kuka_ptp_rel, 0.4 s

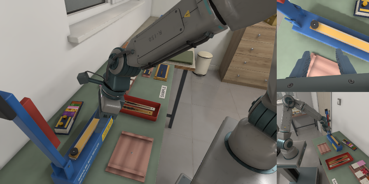R joints -71 29 -49 116 -123 -36 113, 484 295 210, 23 29 -93, 79 -62 1, 50. Torso joints 558. Base. Camera 179 515 609, 47 -65 -59, -78 -62 7

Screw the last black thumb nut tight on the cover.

PTP_REL {A1 -1.40, A2 -2.33, A3 -2.07, A4 1.84, A5 -2.47, A6 -0.27, A7 0.65}
